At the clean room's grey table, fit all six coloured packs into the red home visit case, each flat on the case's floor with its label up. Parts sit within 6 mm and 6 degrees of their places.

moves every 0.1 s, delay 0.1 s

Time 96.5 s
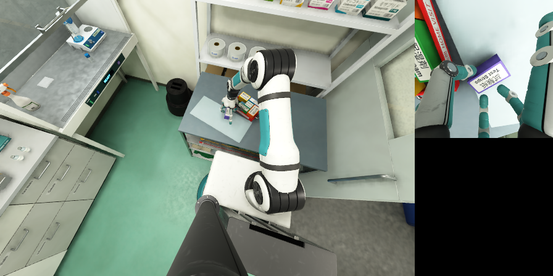C569 R541718389500600500403500525050t500467646i612464629m519527647r480527647l387464629e547573329

R500506498t500505500m497496500r503496500
Rt500505500m497496500r503496500
Rt500505500m497496500r503496500
Rt500505500m497496500r503496500
Rt500501500m499499500r501499500
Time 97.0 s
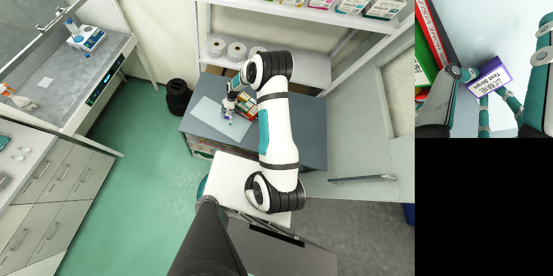C569 R541720389500600500403500525039t500473647i612464629m516522647r484523647l388464629e547575329

R501499499t500503498i498501502m498497498r502497498l502501502
Ri495502504l505501504
R501499499t500505498i494502505m497496498r503496498l506502505
Ri494502505l506502505
Ri495501504r502497499l504501504
R501497499i495501504l504501503
R501488499m498496499l504501503
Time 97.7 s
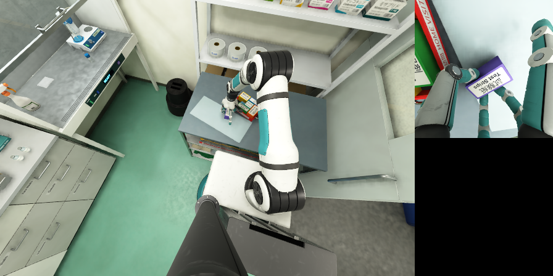C569 R541720389500600500403500525038t500473647i605466636m515522647r484522647l394466635e547574329

R502477500500501500500l501500501
R506465506500505500500l502501501
R513459514500510500500
R523465526500515500500l500500499
R531478535499518500500l501500500
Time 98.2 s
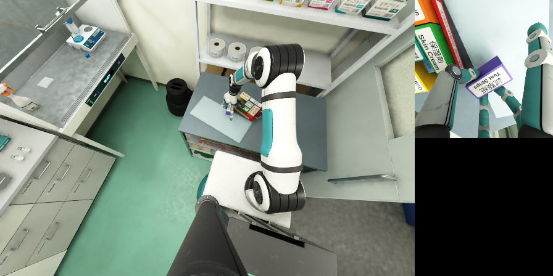C569 R545704394500600501406500535038t500473647i602467638m516522647r484522647l399467638e551567325

R533491539499519500500
R530501536500519500500
R521508525501517500500
R512511513501513499500
R506507504500507499500
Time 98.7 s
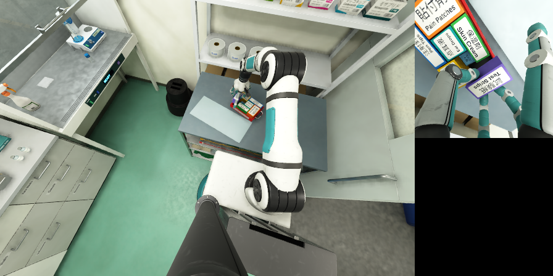C569 R559704411500600499424501565038t500473647i602467638m516522647r484522647l399467638e557579331

hold
hold
R500499499501500500500
hold
hold
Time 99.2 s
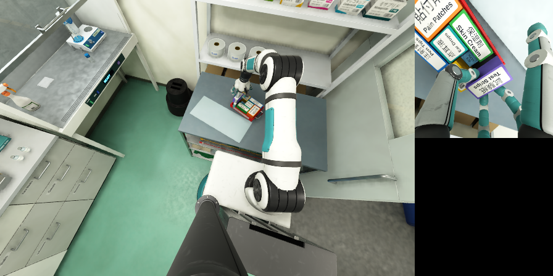C569 R560705413501600500426501568038t500473647i602467638m516522647r484522647l399467638e558580332

R501501499500500501500
R502504499499500502500
R502506499
R501507499500500501500
R503508499
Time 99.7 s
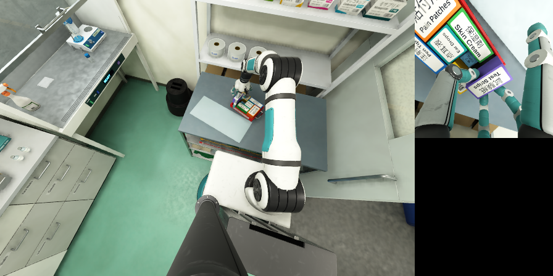C569 R560707413499600499426500568038t500473647i602467638m516522647r484522647l399467638e558582333

R506508499
R505509499
R502510499
R500511498
R500512498
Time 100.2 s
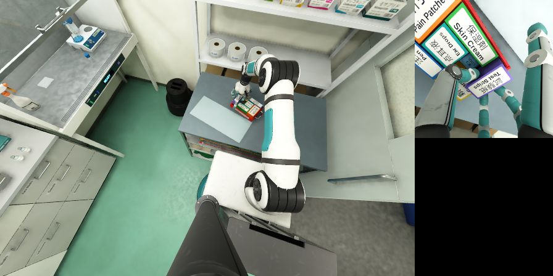C569 R562713413499600499426500568038t500473647i602467638m516522647r484522647l399467638e559587334

R500510499
R500507499r501496499
R500503499
hold
hold
